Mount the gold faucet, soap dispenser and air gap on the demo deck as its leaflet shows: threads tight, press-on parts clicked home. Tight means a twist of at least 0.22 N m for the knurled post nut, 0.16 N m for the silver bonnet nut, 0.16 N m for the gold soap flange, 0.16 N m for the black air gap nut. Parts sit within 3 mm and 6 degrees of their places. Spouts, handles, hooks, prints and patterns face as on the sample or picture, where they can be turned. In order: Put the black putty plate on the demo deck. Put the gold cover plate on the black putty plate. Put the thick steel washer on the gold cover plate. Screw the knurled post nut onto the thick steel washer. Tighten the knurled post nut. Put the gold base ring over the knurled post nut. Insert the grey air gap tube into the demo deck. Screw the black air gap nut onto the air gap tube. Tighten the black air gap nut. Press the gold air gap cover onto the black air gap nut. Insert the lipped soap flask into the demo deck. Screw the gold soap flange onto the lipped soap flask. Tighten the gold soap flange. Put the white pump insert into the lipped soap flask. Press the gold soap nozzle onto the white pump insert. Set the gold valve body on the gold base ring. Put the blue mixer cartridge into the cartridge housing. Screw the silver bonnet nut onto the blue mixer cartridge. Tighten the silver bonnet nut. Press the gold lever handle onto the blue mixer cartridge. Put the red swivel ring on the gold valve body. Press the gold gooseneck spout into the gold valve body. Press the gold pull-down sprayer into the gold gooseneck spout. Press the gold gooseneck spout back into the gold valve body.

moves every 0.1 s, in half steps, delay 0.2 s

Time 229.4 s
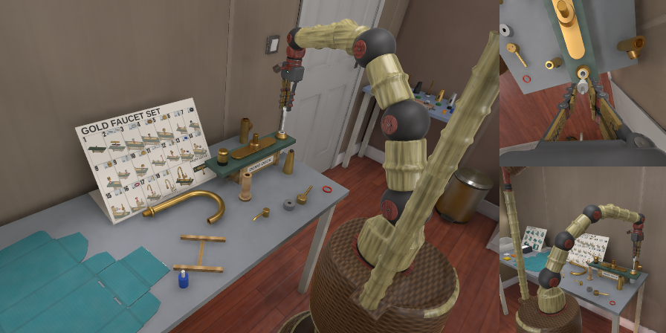C535 R561636568501600499450501587022e599547471

hold
hold
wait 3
R498496493
hold
hold
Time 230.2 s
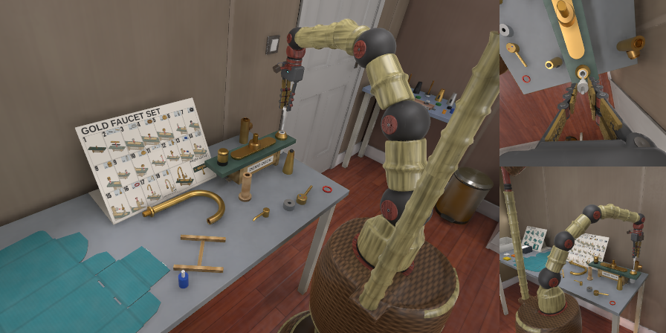C535 R561636567501600499450501587022e599547471

hold
R499506494503500500500
R499520494
R499538494501502498500
R500550497501502498500
R500558497
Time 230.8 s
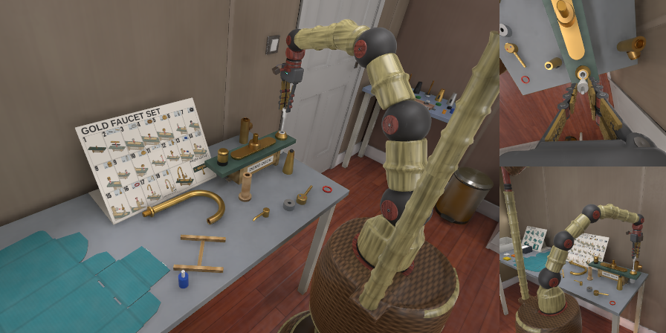C535 R561640567502600501450500587022e599547471

R501556498
R503550497
R501544496
R500534497
R500530497
